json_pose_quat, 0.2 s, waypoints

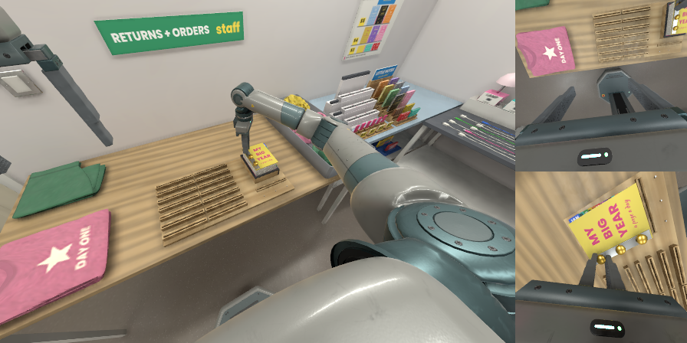R 703 -278 919, 0 0 -100, -80 60 0, 20. L 462 154 1279, 0 0 -100, 0 -100 0, 128. Base. Camera 126 -37 1463, 59 -31 -75, -46 -89 0
{"right": {"position": [0.703, -0.278, 0.919], "rotation": [0.000, 0.446, -0.895, -0.002], "gripper": 0.020}, "left": {"position": [0.462, 0.154, 1.279], "rotation": [0.001, -1.000, 0.000, 0.001], "gripper": 0.128}, "base": [0.000, 0.000, 0.000]}

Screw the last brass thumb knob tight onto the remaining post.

{"right": {"position": [0.704, -0.278, 0.919], "rotation": [0.001, 0.575, -0.818, -0.002], "gripper": 0.030}, "left": {"position": [0.462, 0.155, 1.279]}}
